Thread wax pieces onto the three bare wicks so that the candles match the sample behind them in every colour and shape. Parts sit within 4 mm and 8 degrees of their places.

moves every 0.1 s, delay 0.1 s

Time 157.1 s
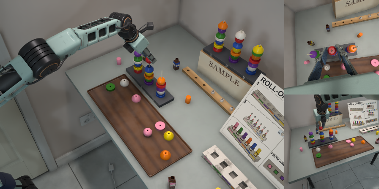C548 R506725507539587531561500421035e424648418

R500512500e503505501
R500507500500500500517
R500503500
hold
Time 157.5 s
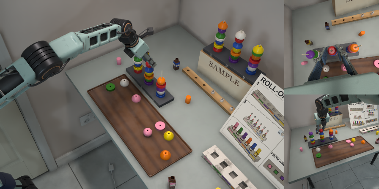C548 R506730507540586531561500421039e425651419

hold
hold
hold
R500492500
R499483499
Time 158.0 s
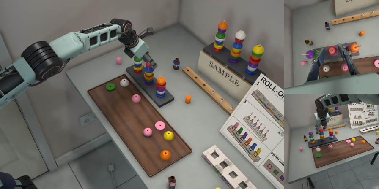C548 R506730507540586531561500421052e425651419

R495477498
R489479496
R477486494500497500500
R465497492500494500500
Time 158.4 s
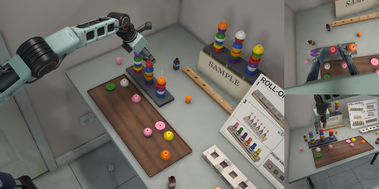C548 R504722506540586531561500421052e423644417

R457508492500490501500
R453517493499486501500
R454526495499484501500
R457531497500484501500
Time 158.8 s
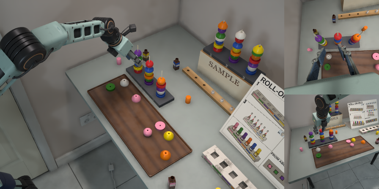C548 R486725503535586536572500431052e419631409

R463535497500486501500e506503492
R468537496500488501500
R473534497500491501500
R480528498500495501500
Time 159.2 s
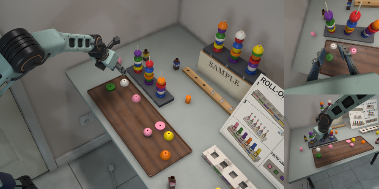C548 R469739502527586543585500448052e420631406

R486521499
R491515499499499500500
R493509499
R496506499
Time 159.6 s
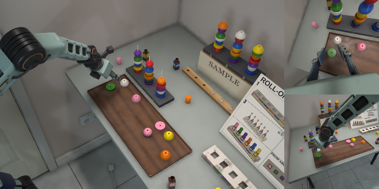C548 R463749501524587544588500452052e419632409

R498503500
hold
hold
hold
hold
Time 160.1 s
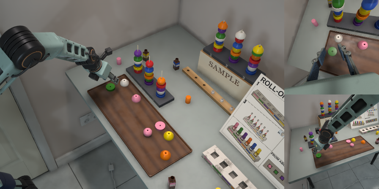C548 R461751501524587544588500452052e418632411

R499504500
R498509501
R498515501
R499518501
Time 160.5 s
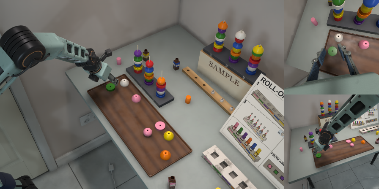C548 R461754501524587544588500452052e418633412

R499517500
R500513500
R500509500
R500505500
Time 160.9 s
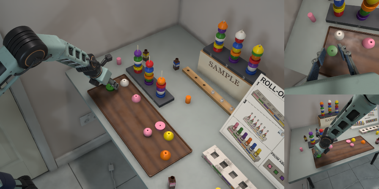C548 R461761501524587544588500452052e418636416

hold
hold
hold
R500500500500500500487
hold
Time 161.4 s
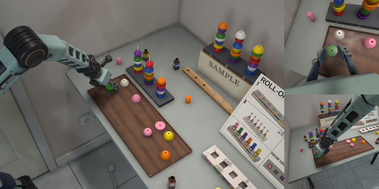C548 R461761501524587544588500452052e418637417

hold
hold
R501499500
R501492500
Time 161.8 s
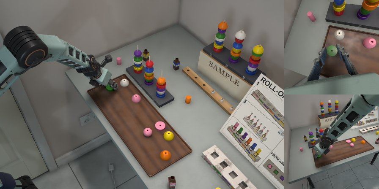C548 R461761501524587544588500452041e418637417

R501482500
R503473499
R509469497500501500500
R521466496500504501500
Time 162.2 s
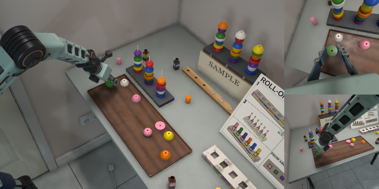C548 R462752501524587544588499452041e418633413

R533467493500506501500
R540470491500509500500e509500482
R543471490500513500500
R544472490500515500500
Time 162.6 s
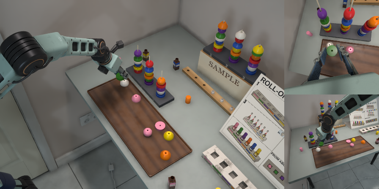C548 R477738497529587540582500442041e421631404

R544472490500516499500
R544472490500516499500
R543472490500515499500
R543474490500513499500
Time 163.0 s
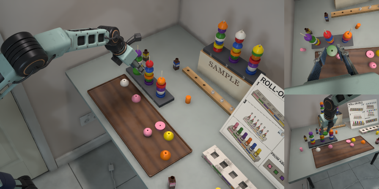C548 R496726493537587533566500425041e421632404

R541475491500510499500
R535479492500507499500
R529483493
R522488496500502499500
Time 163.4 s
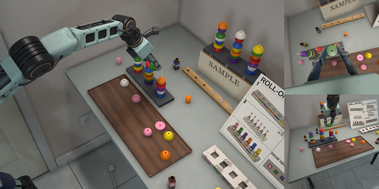C548 R512715489541587527555500416041e424637406

R517491497
R510494499
R506496499
R503498499
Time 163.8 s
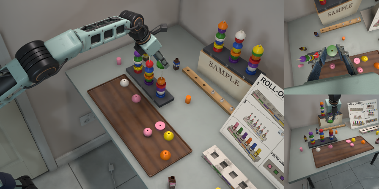C548 R519712487542587527554500416041e426642408

hold
hold
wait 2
R500508500
R500515500
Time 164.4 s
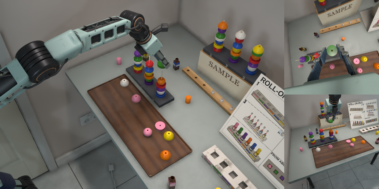C548 R519712487542587527554500416041e426642408

R500518500
R500515500
R499512500
R500510500
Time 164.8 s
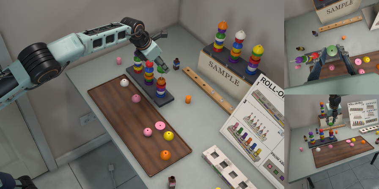C548 R519719487542587527554500416041e427644408

R500513500
R500518500
R500521500
R499521500
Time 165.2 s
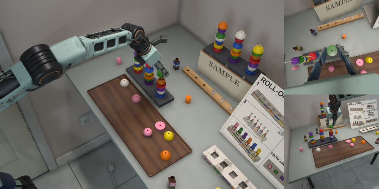C548 R519726487542587527554500416041e428646409

R500515500e505508497
R500509500500500500509e504506497
R500504500e501502499
hold
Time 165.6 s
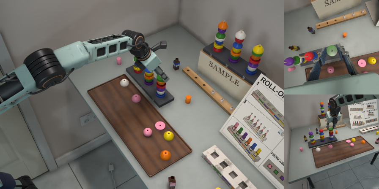C548 R519732487542587527554500416047e430649408

hold
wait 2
R500491499
R500482498
R497476494
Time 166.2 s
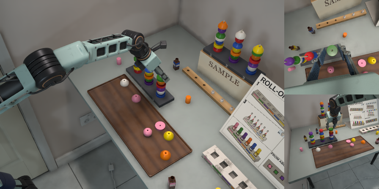C548 R519729487542587527554500416050e429647408

R494477487
R492482474501502501500
R491491460501504501500
R494502452500507500500
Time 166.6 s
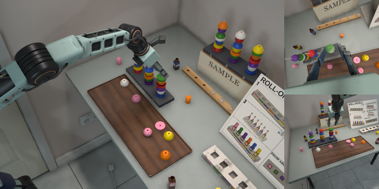C548 R517721481543586527553500415050e427639402

R498511449500509501500
R502517449500511501500
R505520450499512501500
R505522451499513500500
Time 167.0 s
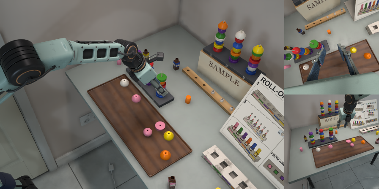C548 R516725459546586521541501409050e423628392

R505524452500513500500
R505525451500512500500
R505525452499511501500e503502494
R504525454499510501500e505504493
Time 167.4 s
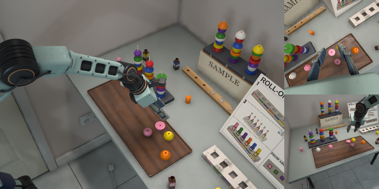C548 R518735437549586513523501403050e422626389

R503525456499508500500e505505494
R502522463500505500500
R502519469500503500500
R502514476
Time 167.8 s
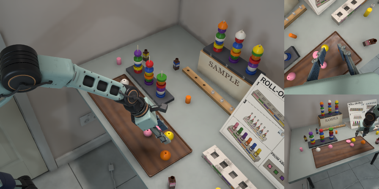C548 R520746418549587506512501401050e424629386

R501510483
R501506490
R501504494
R501502497
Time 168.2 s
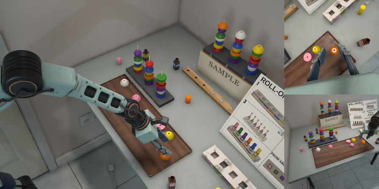C548 R520751410550587506510501401050e426630383

R500501498
hold
hold
hold
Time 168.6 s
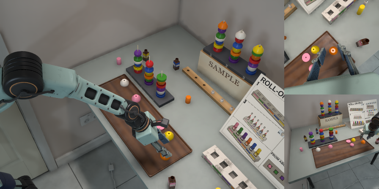C548 R520751409550587505510500401050e426631383

R501504499
R502509499
R502514499
R501517500
R500517500
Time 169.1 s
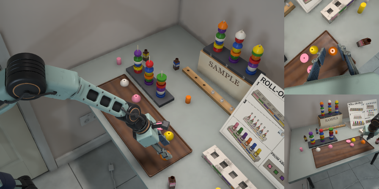C548 R521755409549587505510500401050e428633384

R499514499
R500509500
R500505500
hold
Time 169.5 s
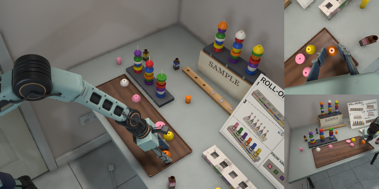C548 R521761409550587505510500401050e430636387

hold
R500500500500500500486
hold
hold
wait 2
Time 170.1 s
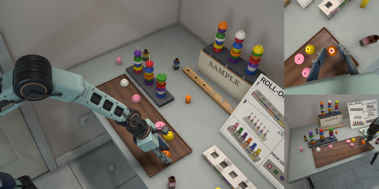C548 R521762409550587505510500401050e430637387

hold
hold
hold
R500499500
R500492500
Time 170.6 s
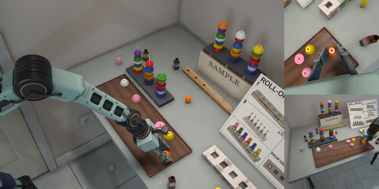C548 R521761409550587505510500401039e430637387

R499483500
R499477502
R498476507
R495475521
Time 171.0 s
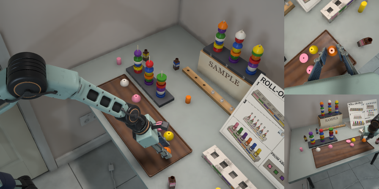C548 R521754410550587505510500401039e428633385

R491475534500499500500
R489477544500497500500
R488480546500495500500e491492512
R488481547500493500500
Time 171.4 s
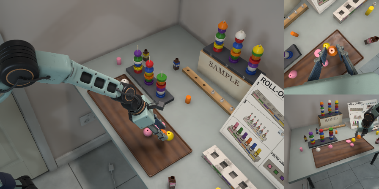C548 R517743425550587507514500401039e422627389

R487482548500491500500
R487482550500490500500
R487483549500490500500
R488483547500489500500
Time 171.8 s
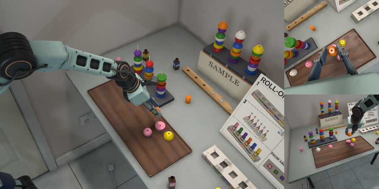C548 R511735446548587513527500404039e419625394

R487484548500488500500
R487484549501487500500
R487484549501488500500
R488483548500488500500e504509508
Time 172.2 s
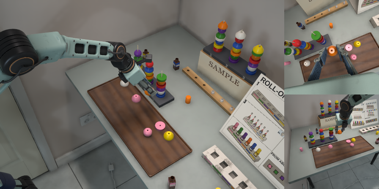C548 R504727470545587523546500411039e419626399

R488484550500488500500e506512510
R489485549501489500500
R489485550501490500500
R490485548500491500500
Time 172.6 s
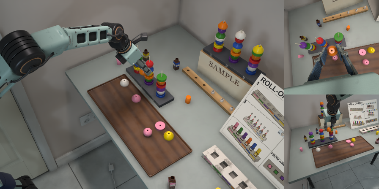C548 R500721490540587529559500419039e420630403

R490485550500492500500
R491486548501494499500
R492487547501496499500
R494488540
